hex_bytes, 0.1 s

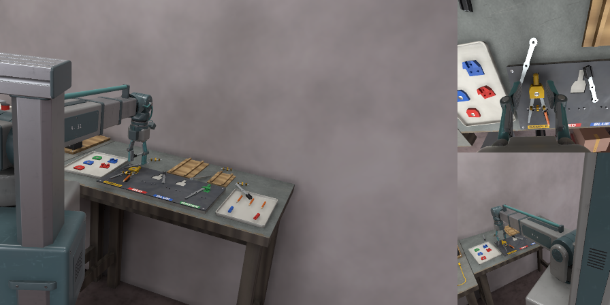R -289 552 1459, 1 100 0, 94 0 -33, 46. Base. Camera 607, 4 31 95, 99 -13 0

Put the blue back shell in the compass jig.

84E6E58078078027D0867800800800
